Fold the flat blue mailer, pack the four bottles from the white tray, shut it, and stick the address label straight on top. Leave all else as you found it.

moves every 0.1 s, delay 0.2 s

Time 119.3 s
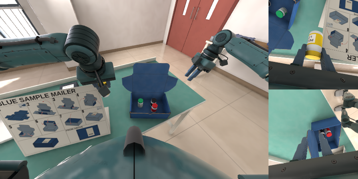C545 R579585356467594498495497400030e615545286 L469572325490592537403500476035e399527301 E500546

L547541517510509500500
L546542517510509501500
L545542517510509501500
L545542516510509501500
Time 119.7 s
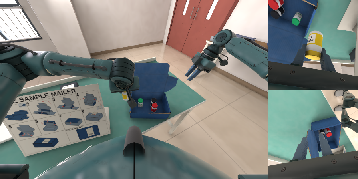C545 R579584356467594498495497400030e615545286 L493590333495586551401501490035e424538312 E500546

L537534513508508500500
L519517507
hold
hold
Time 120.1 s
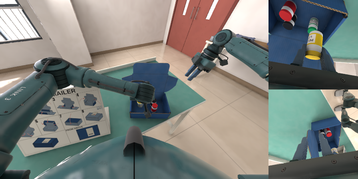C545 R579584356467594498495497400030e615545286 L509605338500580561400500500035e437545314 E500546

hold
hold
hold
L500501501
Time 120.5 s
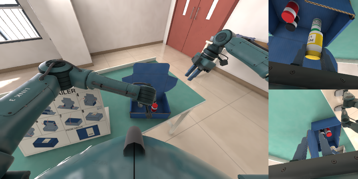C545 R579584356467594498496497400030e615545286 L510606338501579561400500502035e437546314 E500546

hold
L500501500
hold
hold
L500520500
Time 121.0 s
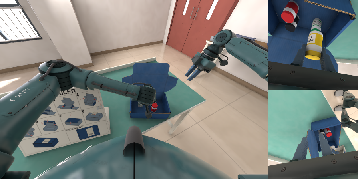C545 R579584356467594498495497400030e615545286 L510607339501579561400500502035e437547314 E500546

L500541500
L500550500
L500547501501500500500e507523495
L500535500
